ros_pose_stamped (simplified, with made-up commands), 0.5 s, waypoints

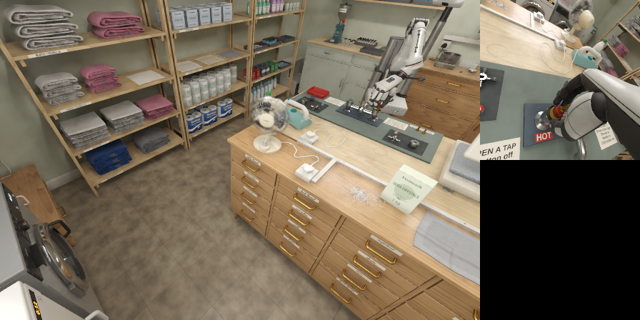R 573 -100 986, 1 1 -100, 60 -80 0, 35, tips 21 39 176, 34 95 178, 9 95 178, -14 57 94, -30 55 84. Base. Camera 2167 -426 1662, -69 -29 -66, -40 91 2
pose: {position: {x: 0.5734, y: -0.0999, z: 0.9857}, orientation: {x: -0.948, y: -0.318, z: -0.009, w: 0.003}}
gripper: {position: 0.0347}
thumb: {thumb_x: 0.0211, thumb_y: 0.0388, thumb_z: 0.1760}
index: {index_x: 0.0337, index_y: 0.0949, index_z: 0.1778}
middle: {middle_x: 0.0092, middle_y: 0.0947, middle_z: 0.1776}
ring: {ring_x: -0.0141, ring_y: 0.0568, ring_z: 0.0940}
little: {little_x: -0.0303, little_y: 0.0553, little_z: 0.0844}
base: {forward: 0.0000, left: 0.0000, turn_left: 0.000}

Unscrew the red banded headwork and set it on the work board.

pose: {position: {x: 0.5757, y: -0.1009, z: 0.9855}, orientation: {x: -0.986, y: 0.170, z: -0.003, w: 0.002}}
gripper: {position: 0.0349}
thumb: {thumb_x: 0.0212, thumb_y: 0.0386, thumb_z: 0.1761}
index: {index_x: 0.0337, index_y: 0.0945, index_z: 0.1778}
middle: {middle_x: 0.0093, middle_y: 0.0947, middle_z: 0.1776}
ring: {ring_x: -0.0142, ring_y: 0.0569, ring_z: 0.0935}
little: {little_x: -0.0300, little_y: 0.0551, little_z: 0.0840}
base: {forward: -0.0001, left: 0.0000, turn_left: 0.000}
